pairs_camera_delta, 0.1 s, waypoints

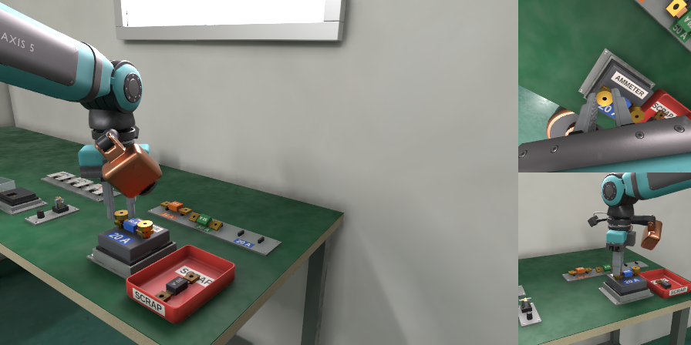R -254 70 639, -4 95 31, 97 -4 25, 23. Camera 359, 4 -95 -31

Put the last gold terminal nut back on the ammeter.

position x=+0 y=+0 z=+0 rotation rx=+0.0 ry=-0.4 rz=-0.1 grip=+11
